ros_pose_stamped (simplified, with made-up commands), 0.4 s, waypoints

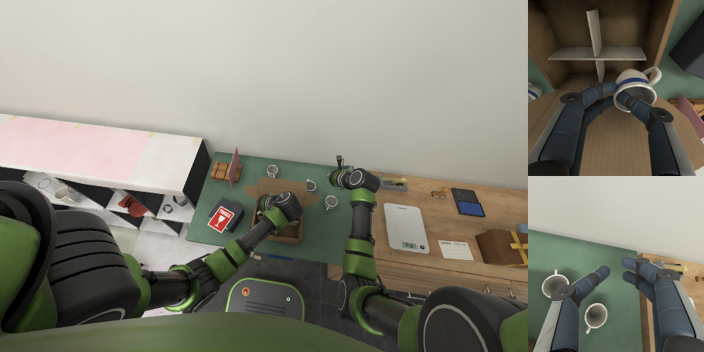R 642 -241 197, 71 -21 -67, 9 -92 39, 16, tips 0 -17 145, 12 16 147, -12 16 146. L 453 36 137, 31 -3 -95, 11 99 0, 0, tips 0 7 144, 12 -7 146, -12 -6 146. Base. Camera 100 10 984, 51 8 -86, 15 -99 0
right_pose: {position: {x: 0.6415, y: -0.2413, z: 0.1967}, orientation: {x: 0.906, y: 0.119, z: 0.372, w: 0.166}}
right_gripper: {position: 0.0161}
right_thumb: {thumb_x: 0.0000, thumb_y: -0.0170, thumb_z: 0.1453}
right_index: {index_x: 0.0115, index_y: 0.0162, index_z: 0.1466}
right_middle: {middle_x: -0.0115, middle_y: 0.0161, middle_z: 0.1465}
left_pose: {position: {x: 0.4529, y: 0.0361, z: 0.1368}, orientation: {x: 0.052, y: 0.986, z: -0.008, w: 0.156}}
left_gripper: {position: 0.0000}
left_thumb: {thumb_x: 0.0000, thumb_y: 0.0072, thumb_z: 0.1440}
left_index: {index_x: 0.0115, index_y: -0.0070, index_z: 0.1455}
left_middle: {middle_x: -0.0115, middle_y: -0.0060, middle_z: 0.1460}
base: {forward: 0.0000, left: 0.0000, turn_left: 0.000}

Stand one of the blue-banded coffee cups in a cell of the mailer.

right_pose: {position: {x: 0.6311, y: -0.1981, z: 0.1552}, orientation: {x: 0.979, y: -0.077, z: 0.175, w: 0.074}}
right_gripper: {position: 0.0160}
right_thumb: {thumb_x: 0.0000, thumb_y: -0.0171, thumb_z: 0.1453}
right_index: {index_x: 0.0115, index_y: 0.0163, index_z: 0.1465}
right_middle: {middle_x: -0.0115, middle_y: 0.0162, middle_z: 0.1464}
left_pose: {position: {x: 0.4528, y: 0.0360, z: 0.1371}, orientation: {x: 0.052, y: 0.986, z: -0.007, w: 0.157}}
left_gripper: {position: 0.0005}
left_thumb: {thumb_x: 0.0000, thumb_y: -0.0078, thumb_z: 0.1365}
left_index: {index_x: 0.0115, index_y: 0.0056, index_z: 0.1398}
left_middle: {middle_x: -0.0115, middle_y: 0.0071, middle_z: 0.1399}
base: {forward: 0.0000, left: -0.0001, turn_left: 0.000}
